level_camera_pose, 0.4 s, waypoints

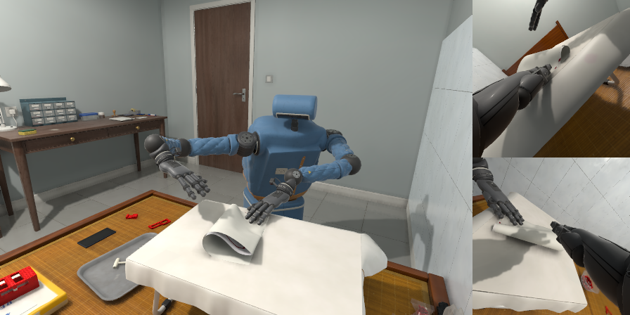R -165 380 814, 17 97 -16, 73 -24 -64, 28, tips 58 103 74, 33 143 97, 6 153 102, -21 139 103. L 112 515 877, -23 94 -25, 63 34 70, 28, tips 58 -103 74, 33 -143 97, 6 -153 101, -22 -144 97. Camera 732, 0 28 96, 100 -1 0
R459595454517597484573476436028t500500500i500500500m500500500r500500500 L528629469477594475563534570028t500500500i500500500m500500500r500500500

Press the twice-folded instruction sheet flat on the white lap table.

R471605473518597484573476436028t499500500r500505494 L529630469479595477564531571013i500502503m500507508r500501502
